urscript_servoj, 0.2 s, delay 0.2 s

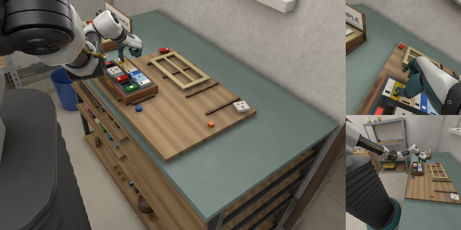R joints 40 9 42 -26 -61 80, 612 -407 92, 17 6 -98, 31 -95 -1, 32, tips 14 14 124, 15 78 125, 6 44 74, -10 40 66, -21 39 59. Torso joints 438. Base. Camera -459 -249 743, 70 -24 -67, -28 -96 4
servoj([0.6985, 0.1576, 0.7249, -0.4621, -1.0631, 1.3968])
rq_move(169)
set_thumb([0.014, 0.014, 0.124])
set_index([0.015, 0.078, 0.125])
set_middle([0.006, 0.044, 0.074])
set_ring([-0.010, 0.040, 0.066])
set_little([-0.021, 0.039, 0.059])
set_torso([0.438])
set_base([0.000, 0.000, 0.0000])

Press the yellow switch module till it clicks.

servoj([0.6740, 0.1559, 0.7817, -0.4647, -1.1000, 1.3860])
rq_move(175)
set_thumb([0.017, 0.016, 0.125])
set_little([-0.021, 0.040, 0.059])
set_base([0.000, 0.000, 0.0001])
